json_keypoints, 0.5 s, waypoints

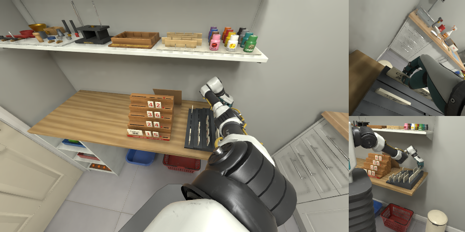R 243 -764 120, -5 -3 -100, -81 -59 5, 2, tips 15 39 124, 24 56 126, 7 55 126, -10 40 62, -21 40 56. Base. Head -45 46. Camera 49 -64 685, 49 -49 -72, -70 -71 0
{"arm": {"points": [248.4, -760.9, 239.6, 251.7, -758.1, 119.2, 234.2, -770.7, 120.4], "thumb": [15.1, 39.0, 124.4], "index": [24.1, 55.5, 125.6], "middle": [6.7, 55.4, 125.6], "ring": [-9.7, 40.1, 62.3], "little": [-20.8, 39.5, 56.2]}, "base": [0.0, 0.0, 0.000], "head": [-0.781, 0.798]}

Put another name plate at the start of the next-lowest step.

{"arm": {"points": [292.7, -707.6, 305.1, 295.9, -708.3, 184.7, 283.5, -723.9, 186.2], "thumb": [16.0, 50.4, 120.6], "index": [22.9, 48.8, 123.5], "middle": [5.7, 48.6, 122.7], "ring": [-9.6, 41.0, 56.8], "little": [-21.2, 40.7, 52.2]}, "base": [0.2, -0.1, 0.000], "head": [-0.779, 0.798]}
